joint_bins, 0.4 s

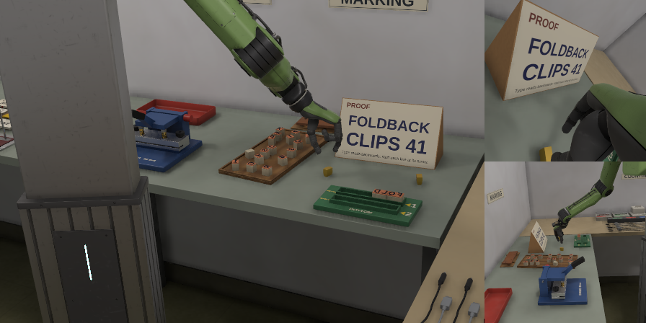R joints -19 40 80 -68 93, 258 -549 75, -12 -4 -99, 10 -99 3, 17, tips 15 24 124, 15 70 125, 7 44 74, -10 40 66. Torso joints 923. Base. Camera -1463 -442 813, 91 6 -41, 4 -100 -6

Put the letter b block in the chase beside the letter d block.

163 107 117 72 173 46 128 128 128 128 128 128 128 128 128 128 128 128 128 128 128 128
